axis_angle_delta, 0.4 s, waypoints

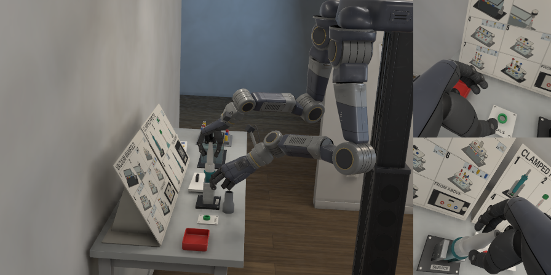R 484 -147 204, 1 1 -100, 96 -28 0, 30, tips 15 24 125, 24 69 125, 6 69 126, -10 40 66, -21 39 60. L 431 43 162, 39 -46 -80, -76 -66 1, 49, tips 15 -15 124, 24 -79 125, 6 -78 125, -10 -40 66, -21 -39 60. Base. Camera 365 1765 831, 7 -96 -28, -100 -8 3

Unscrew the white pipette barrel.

right position: 0.0 -0.2 -0.3; rotation: 0.00 0.01 -1.00 47.4; gripper: 3.0; thumb: 0.0 0.0 -0.1; middle: 0.0 0.0 0.0; ring: 0.0 0.0 0.0; little: 0.0 0.0 0.0
left position: 0.1 -0.1 0.0; gripper: 4.9; thumb: 0.0 0.0 0.0; index: 0.0 0.0 0.0; middle: 0.0 0.0 0.0; ring: 0.0 0.0 0.0; little: 0.0 0.0 0.0
base: 0.0 0.0 0.0
